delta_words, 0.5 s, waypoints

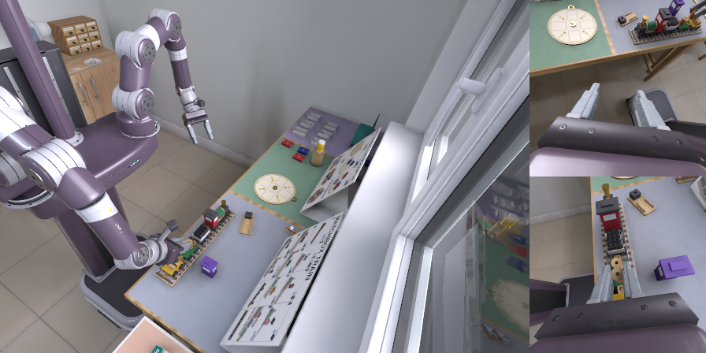R -190 811 524, 37 69 62, 86 0 -50, 21. L -199 737 1006, 39 73 -56, -82 1 -57, 62. Base. Camera 891, 6 68 73, 100 -9 0

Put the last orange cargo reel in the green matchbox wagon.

R left 1 down 4 away 2 tipaway 0 close 5 L right 0 cw 1 B500500500
